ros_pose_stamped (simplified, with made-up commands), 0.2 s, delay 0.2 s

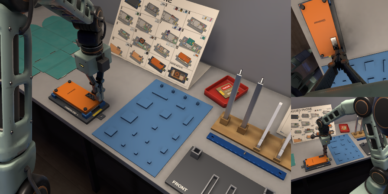R 475 84 61, 1 1 -100, 96 -29 0, 0. Base. Camera -87 -291 671, 68 25 -68, 36 -93 1
pose: {position: {x: 0.4754, y: 0.0837, z: 0.0607}, orientation: {x: -0.802, y: -0.597, z: -0.005, w: 0.001}}
gripper: {position: 0.0000}
base: {forward: 0.0000, left: 0.0000, turn_left: 0.000}

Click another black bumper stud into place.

pose: {position: {x: 0.4490, y: 0.0926, z: 0.0698}, orientation: {x: -0.802, y: -0.597, z: 0.000, w: 0.000}}
gripper: {position: 0.0002}
base: {forward: 0.0000, left: 0.0001, turn_left: 0.000}
